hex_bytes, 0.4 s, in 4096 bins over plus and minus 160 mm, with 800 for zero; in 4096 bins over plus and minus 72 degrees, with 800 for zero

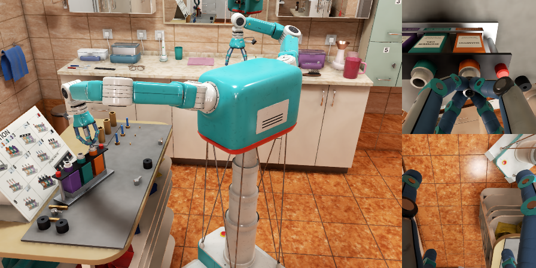R 194 549 1892, 0 100 0, -77 0 -64, 126, tips 0 -73 123, 72 0 123, 0 72 123, -72 0 123. L -439 687 1236, 18 98 -9, -29 14 95, 7, tips 0 10 122, 9 0 123, 0 -11 123, -11 0 122. Base. Camera 868, 0 47 88, 100 0 0

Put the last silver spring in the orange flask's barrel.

7FB8008018008008000008008008008008008008008008008008008007F47ED8237A685F7FFFFF800800800800800800800800800800800800800800800
